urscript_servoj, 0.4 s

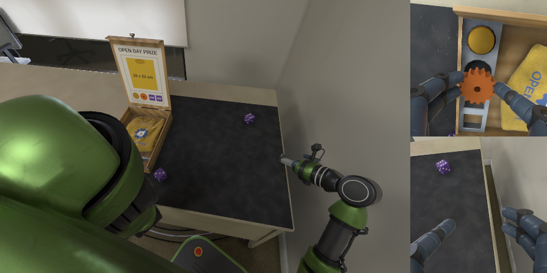R joints -8 8 126 52 -95 77, 563 -31 159, 69 33 -65, 43 -90 0, 62, tips 0 -40 145, 12 39 147, -12 39 147. L joints 80 7 126 33 -105 143, 207 606 77, 0 0 -100, 90 44 0, 40, tips 0 29 145, 12 -27 146, -12 -30 147. Torso joints 460. Base. Head 35 52. Camera 94 45 717, 50 36 -78, 58 -81 0
servoj([-0.1411, 0.1378, 2.1993, 0.9147, -1.6496, 1.3515]) # right
rq_move(130) # right
set_thumb([0.000, -0.040, 0.145]) # right
set_index([0.012, 0.039, 0.147]) # right
set_middle([-0.012, 0.039, 0.147]) # right
servoj([1.3965, 0.1282, 2.2039, 0.5683, -1.8321, 2.4880]) # left
rq_move(173) # left
set_thumb([0.000, 0.029, 0.145]) # left
set_index([0.012, -0.027, 0.146]) # left
set_middle([-0.012, -0.030, 0.147]) # left
set_torso([0.460])
set_base([0.000, 0.000, 0.0000])
set_head([0.6187, 0.9005])

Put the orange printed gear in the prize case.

rq_move(129) # right
set_thumb([0.000, -0.040, 0.146]) # right
servoj([1.4001, 0.1062, 2.1791, 0.5639, -1.7937, 2.4595]) # left
rq_move(203) # left
set_thumb([0.000, 0.018, 0.143]) # left
set_index([0.012, -0.020, 0.145]) # left
set_middle([-0.012, -0.018, 0.144]) # left
set_base([0.000, 0.000, -0.0004])
set_head([0.6159, 0.9011])
